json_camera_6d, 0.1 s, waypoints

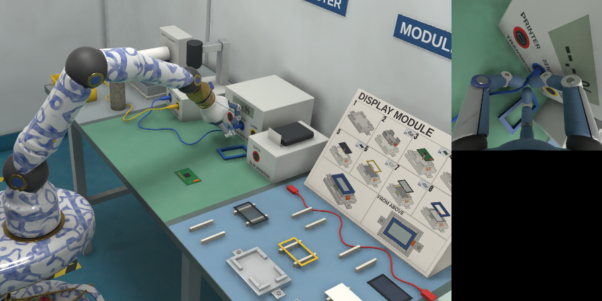R 20 -71 1661, 49 49 72, 82 3 -58, 12, tips 0 -15 133, 11 7 132, -12 7 132. Base. Camera 847, 6 -85 -52
{"arm": {"position": [0.020, -0.071, 1.661], "rotation": [0.303, -0.872, 0.385, 0.816, 0.028, -0.578], "gripper": 0.012, "thumb": [0.000, -0.015, 0.133], "index": [0.011, 0.007, 0.132], "middle": [-0.012, 0.007, 0.132]}, "base": [0.000, 0.000, 0.000]}

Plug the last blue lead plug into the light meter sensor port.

{"arm": {"position": [0.018, -0.070, 1.660], "rotation": [0.295, -0.876, 0.383, 0.811, 0.018, -0.584], "gripper": 0.024, "thumb": [0.000, -0.020, 0.133], "index": [0.017, 0.010, 0.133], "middle": [-0.017, 0.010, 0.132]}, "base": [0.000, 0.000, 0.000]}
